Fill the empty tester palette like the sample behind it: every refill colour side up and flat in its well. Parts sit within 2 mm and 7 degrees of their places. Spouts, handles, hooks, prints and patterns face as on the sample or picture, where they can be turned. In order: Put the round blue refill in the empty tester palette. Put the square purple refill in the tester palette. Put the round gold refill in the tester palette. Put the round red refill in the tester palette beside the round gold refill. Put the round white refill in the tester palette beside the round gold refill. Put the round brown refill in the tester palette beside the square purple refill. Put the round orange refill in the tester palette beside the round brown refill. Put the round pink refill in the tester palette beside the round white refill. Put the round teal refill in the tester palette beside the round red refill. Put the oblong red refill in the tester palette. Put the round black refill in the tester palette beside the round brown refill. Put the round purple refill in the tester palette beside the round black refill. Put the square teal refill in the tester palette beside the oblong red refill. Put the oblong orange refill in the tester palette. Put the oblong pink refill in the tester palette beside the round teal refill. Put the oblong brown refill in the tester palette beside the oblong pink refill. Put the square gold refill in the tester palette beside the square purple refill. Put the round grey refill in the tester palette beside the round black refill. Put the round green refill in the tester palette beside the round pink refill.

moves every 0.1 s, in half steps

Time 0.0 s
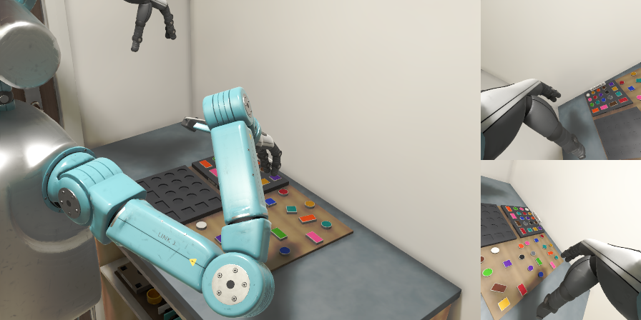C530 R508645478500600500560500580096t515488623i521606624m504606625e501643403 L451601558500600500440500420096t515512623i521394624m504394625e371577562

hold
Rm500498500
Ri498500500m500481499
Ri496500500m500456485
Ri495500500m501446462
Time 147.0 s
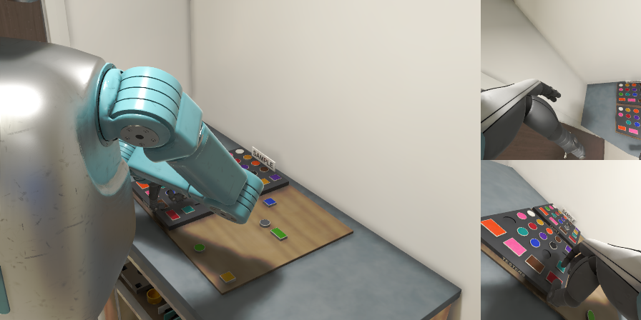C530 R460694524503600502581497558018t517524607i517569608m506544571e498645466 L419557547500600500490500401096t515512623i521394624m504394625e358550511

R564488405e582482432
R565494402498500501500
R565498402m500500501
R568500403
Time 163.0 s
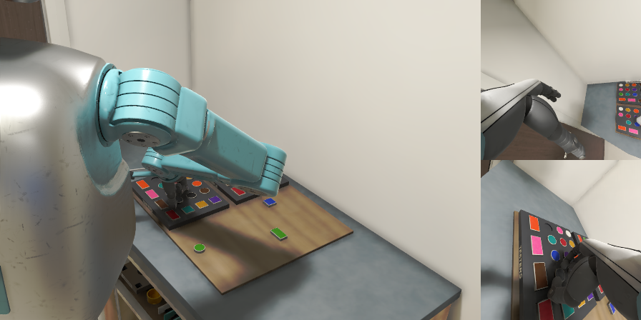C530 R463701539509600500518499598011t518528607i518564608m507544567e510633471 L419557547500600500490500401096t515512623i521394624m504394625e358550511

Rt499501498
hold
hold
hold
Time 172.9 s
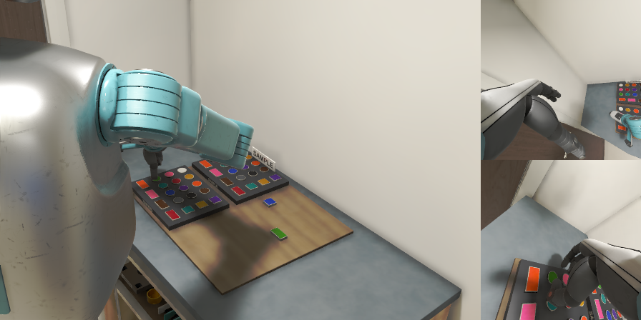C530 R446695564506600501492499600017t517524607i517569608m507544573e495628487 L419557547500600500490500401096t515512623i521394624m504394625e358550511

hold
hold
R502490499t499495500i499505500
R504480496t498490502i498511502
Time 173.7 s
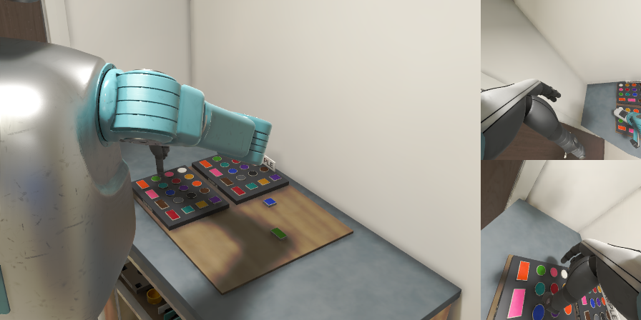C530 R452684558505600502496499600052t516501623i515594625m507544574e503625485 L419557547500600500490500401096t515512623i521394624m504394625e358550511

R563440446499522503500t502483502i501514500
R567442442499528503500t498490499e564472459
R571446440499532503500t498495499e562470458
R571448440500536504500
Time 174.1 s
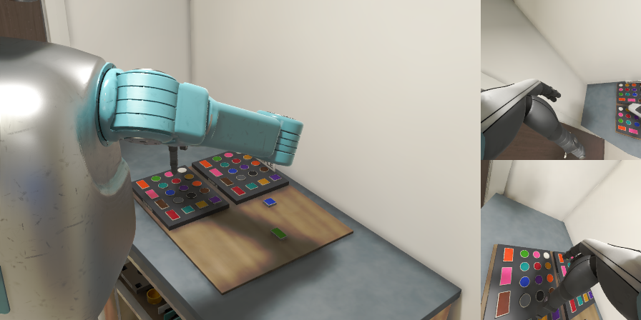C530 R466672546503600501516499599072t516488623i516605624m507544574e517620476 L419557547500600500490500401096t515512623i521394624m504394625e358550511

R566454444500536504500
R560460450499534503500
R548470458497528504500
R538476468499522503500
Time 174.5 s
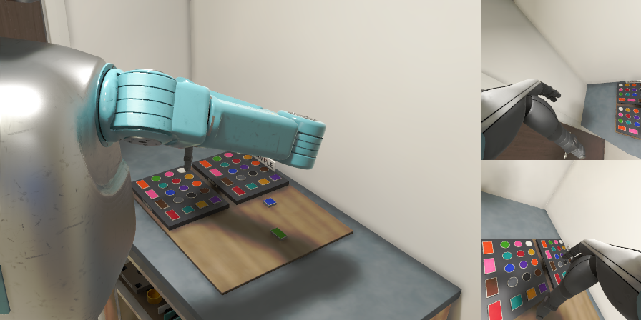C530 R478664536500600501538499593072t516487623i516605624m507544574e525616468 L419557547500600500490500401096t515512623i521394624m504394625e358550511

R527484478498514501500
R517490485498508501500
R509496491500504500500
R504500498500502500500
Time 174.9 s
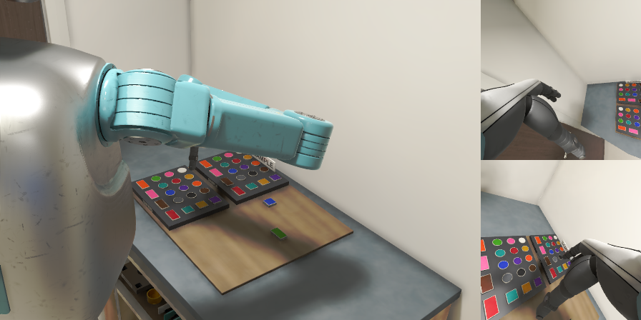C530 R481662533500600501543500590072t516487623i516605624m507544574e528614464 L419557547500600500490500401096t515512623i521394624m504394625e358550511

hold
hold
hold
hold
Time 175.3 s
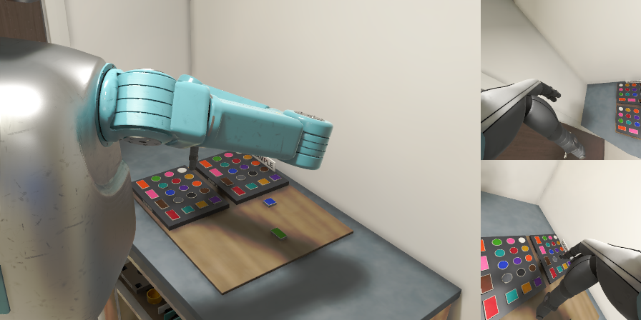C530 R481662533500600500543500590072t516487623i516605624m507544574e528614464 L419557547500600500490500401096t515512623i521394624m504394625e358550511

hold
hold
hold
hold
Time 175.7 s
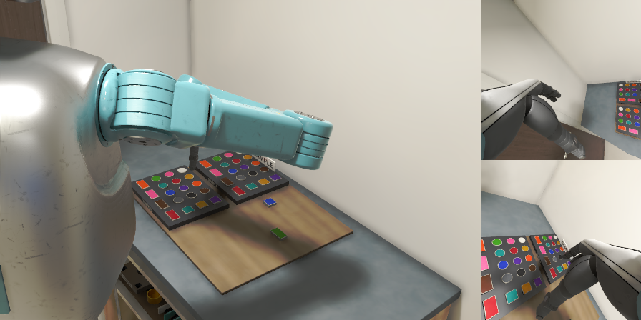C530 R481662533500600500543500590072t516487623i516605624m507544574e528614465 L419557547500600500490500401096t515512623i521394624m504394625e358550511

done
